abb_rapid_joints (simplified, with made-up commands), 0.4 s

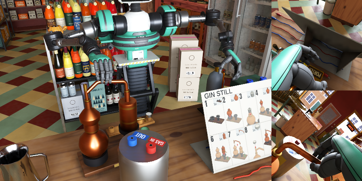R joints 54 77 -48 115 52 -39 27, 556 -296 410, 50 0 -86, 82 31 48, 11, tips 15 31 125, 20 58 125, 4 57 125, -13 56 122, -27 53 109. L joints 108 85 -114 111 -106 45 -86, 505 338 316, 27 -62 -74, -70 -65 29, 60, tips 15 -9 124, 21 -84 126, 4 -84 126, -12 -84 122, -28 -86 109. Torso joints 431. Base. Camera 1425 -421 811, -85 24 -46, 29 96 -3
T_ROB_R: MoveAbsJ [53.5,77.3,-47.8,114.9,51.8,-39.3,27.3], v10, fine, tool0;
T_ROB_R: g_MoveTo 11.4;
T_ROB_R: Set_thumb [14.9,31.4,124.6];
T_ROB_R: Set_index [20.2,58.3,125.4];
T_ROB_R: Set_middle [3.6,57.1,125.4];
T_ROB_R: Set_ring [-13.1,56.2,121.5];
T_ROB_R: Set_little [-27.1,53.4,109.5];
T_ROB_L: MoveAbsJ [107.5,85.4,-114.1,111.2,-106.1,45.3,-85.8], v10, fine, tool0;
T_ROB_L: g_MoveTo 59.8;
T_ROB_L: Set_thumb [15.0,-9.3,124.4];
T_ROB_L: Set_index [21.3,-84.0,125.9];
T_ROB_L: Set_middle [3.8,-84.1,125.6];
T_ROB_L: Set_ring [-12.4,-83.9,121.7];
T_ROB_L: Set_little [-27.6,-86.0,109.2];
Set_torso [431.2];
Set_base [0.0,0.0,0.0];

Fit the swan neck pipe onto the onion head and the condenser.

T_ROB_R: MoveAbsJ [53.6,77.5,-47.7,115.0,52.1,-39.5,27.2], v10, fine, tool0;
T_ROB_R: g_MoveTo 13.0;
T_ROB_R: Set_thumb [14.9,30.0,124.7];
T_ROB_R: Set_index [20.2,59.9,125.4];
T_ROB_R: Set_middle [3.8,58.3,125.4];
T_ROB_R: Set_ring [-13.1,57.7,121.6];
T_ROB_R: Set_little [-27.1,54.3,109.5];
T_ROB_L: g_MoveTo 60.0;
T_ROB_L: Set_thumb [15.1,-8.7,124.4];
T_ROB_L: Set_index [21.2,-84.2,125.9];
T_ROB_L: Set_middle [3.8,-84.3,125.6];
T_ROB_L: Set_ring [-12.3,-83.9,121.6];
Set_base [0.1,-0.1,0.0];
